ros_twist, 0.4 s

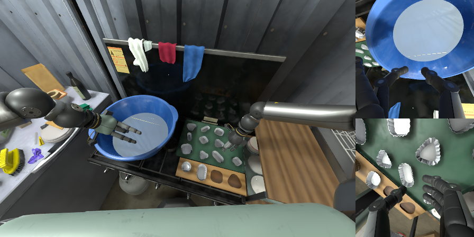R 448 -317 798, -12 21 -97, 47 -85 -24, 34, tips 0 -27 145, 23 25 147, 0 25 146, -23 25 147. L 475 252 1006, 41 -28 -87, 57 82 1, 27, tips 0 23 145, 23 -102 129, 0 -21 146, -23 -103 129. Base. Head -2 50. Camera 131 -3 1477, 64 -2 -77, -3 -100 0

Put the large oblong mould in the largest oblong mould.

right_twist: {linear: {x: -0.003, y: 0.003, z: -0.007}, angular: {x: 0.00, y: 0.00, z: 0.00}}
right_gripper: {position: 0.029}
right_thumb: {thumb_x: 0.000, thumb_y: 0.009, thumb_z: 0.000}
right_index: {index_x: 0.000, index_y: -0.009, index_z: 0.000}
right_middle: {middle_x: 0.000, middle_y: -0.008, middle_z: 0.000}
right_ring: {ring_x: 0.000, ring_y: -0.010, ring_z: 0.000}
left_twist: {linear: {x: 0.000, y: 0.000, z: 0.000}, angular: {x: 0.00, y: 0.00, z: 0.00}}
left_gripper: {position: 0.027}
left_thumb: {thumb_x: 0.000, thumb_y: 0.000, thumb_z: 0.000}
left_index: {index_x: 0.000, index_y: 0.000, index_z: 0.000}
left_middle: {middle_x: 0.000, middle_y: 0.000, middle_z: 0.000}
left_ring: {ring_x: 0.000, ring_y: 0.000, ring_z: 0.000}
cmd_vel: {linear: {x: 0.000, y: 0.000}, angular: {z: 0.000}}
head: {pan: 0.00, tilt: 0.00}
